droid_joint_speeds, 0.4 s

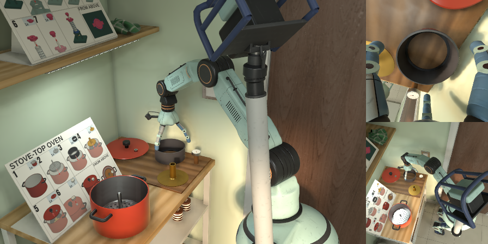R joints 19 37 78 3 58 68, 542 -189 96, -1 0 -100, 2 -100 0, 142, tips 0 -89 143, 77 44 143, -77 44 143. Torso joints 272. Base. Camera -399 1048 900, 52 -75 -42, -82 -57 0

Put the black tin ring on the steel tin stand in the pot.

[0.01, 0.08, 0.07, 0.01, -0.15, -0.04, 0.00, 0.000, 0.000, 0.000, 0.000, 0.000, 0.000, 0.000, 0.000, 0.000, 0.000, 0.000, 0.000, 0.000]
